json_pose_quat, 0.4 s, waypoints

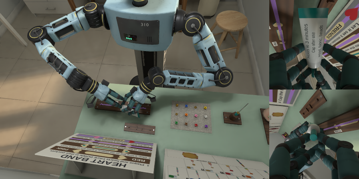R 414 -33 144, -2 70 -72, -52 -62 -59, 7, tips 18 -12 130, 19 11 131, -19 8 131, -19 -4 131. L 427 0 104, 56 -56 -62, 83 42 37, 30, tips 19 22 130, 19 -24 131, -19 -21 131, -19 20 131. Base. Camera 726 203 862, -46 -22 -86, -26 96 -10
{"right": {"position": [0.414, -0.033, 0.144], "rotation": [0.360, -0.893, 0.245, 0.111], "gripper": 0.007, "thumb": [0.018, -0.012, 0.130], "index": [0.019, 0.011, 0.131], "middle": [-0.019, 0.008, 0.131], "ring": [-0.019, -0.004, 0.131]}, "left": {"position": [0.427, 0.000, 0.104], "rotation": [0.433, 0.535, 0.722, -0.065], "gripper": 0.030, "thumb": [0.019, 0.022, 0.130], "index": [0.019, -0.024, 0.131], "middle": [-0.019, -0.021, 0.131], "ring": [-0.019, 0.020, 0.131]}, "base": [0.000, 0.000, 0.000]}

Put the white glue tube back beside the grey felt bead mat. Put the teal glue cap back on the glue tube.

{"right": {"position": [0.415, -0.035, 0.143], "rotation": [0.360, -0.893, 0.246, 0.111], "gripper": 0.032, "thumb": [0.019, -0.026, 0.131], "index": [0.019, 0.023, 0.131], "middle": [-0.019, 0.022, 0.131], "ring": [-0.019, -0.023, 0.131]}, "left": {"position": [0.426, 0.001, 0.104], "rotation": [0.434, 0.535, 0.721, -0.066], "gripper": 0.015, "thumb": [0.019, 0.012, 0.127], "index": [0.019, -0.008, 0.126], "middle": [-0.019, -0.007, 0.126], "ring": [-0.019, 0.008, 0.127]}}
